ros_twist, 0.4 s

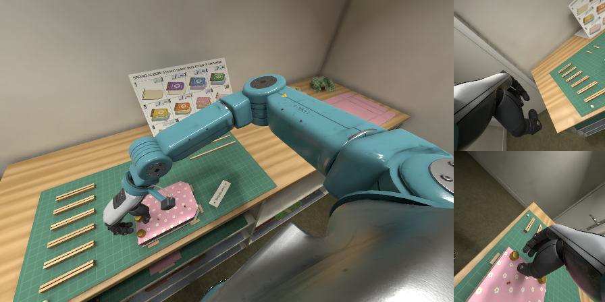R 405 52 75, 0 -1 -100, 16 99 -1, 25, tips 16 27 125, 24 66 126, 7 67 125. L 362 417 355, 0 0 -100, -100 0 0, 13, tips 17 -27 107, 17 -67 108, 6 -44 74. Base. Head -37 47. Camera 141 -48 520, 54 -41 -73, -60 -80 0

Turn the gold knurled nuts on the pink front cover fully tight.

right_twist: {linear: {x: 0.051, y: -0.005, z: -0.008}, angular: {x: 0.00, y: 0.01, z: 1.25}}
right_gripper: {position: 0.025}
right_thumb: {thumb_x: 0.000, thumb_y: 0.000, thumb_z: 0.000}
right_index: {index_x: 0.000, index_y: 0.000, index_z: 0.000}
right_middle: {middle_x: 0.000, middle_y: 0.000, middle_z: 0.000}
left_twist: {linear: {x: 0.000, y: 0.000, z: 0.000}, angular: {x: 0.00, y: 0.00, z: 0.00}}
left_gripper: {position: 0.013}
left_thumb: {thumb_x: 0.000, thumb_y: 0.000, thumb_z: 0.000}
left_index: {index_x: 0.000, index_y: 0.000, index_z: 0.000}
left_middle: {middle_x: 0.000, middle_y: 0.000, middle_z: 0.000}
cmd_vel: {linear: {x: 0.000, y: 0.000}, angular: {z: 0.000}}
head: {pan: 0.00, tilt: 0.00}
